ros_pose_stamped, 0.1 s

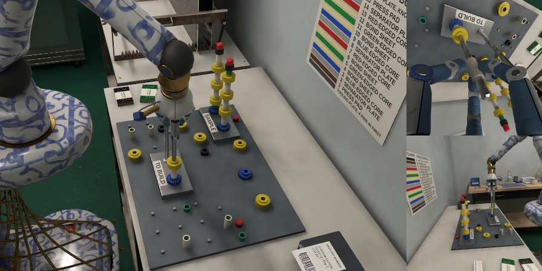R 439 -135 250, 4 33 -94, 12 94 33, 19, tips 0 -22 145, 14 7 146, -14 7 146. Base. Camera 313 -898 913, 19 72 -67, 97 -22 4
pose: {position: {x: 0.4387, y: -0.1350, z: 0.2501}, orientation: {x: 0.062, y: 0.984, z: 0.167, w: 0.011}}
gripper: {position: 0.0194}
thumb: {thumb_x: 0.0000, thumb_y: -0.0221, thumb_z: 0.1450}
index: {index_x: 0.0139, index_y: 0.0070, index_z: 0.1460}
middle: {middle_x: -0.0138, middle_y: 0.0073, middle_z: 0.1458}
base: {forward: 0.0000, left: 0.0000, turn_left: 0.000}

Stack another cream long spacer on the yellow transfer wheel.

pose: {position: {x: 0.4389, y: -0.1369, z: 0.2126}, orientation: {x: 0.061, y: 0.969, z: 0.240, w: 0.015}}
gripper: {position: 0.0041}
index: {index_x: 0.0048, index_y: 0.0037, index_z: 0.1412}
middle: {middle_x: -0.0053, middle_y: 0.0041, middle_z: 0.1419}
base: {forward: 0.0000, left: -0.0001, turn_left: 0.000}
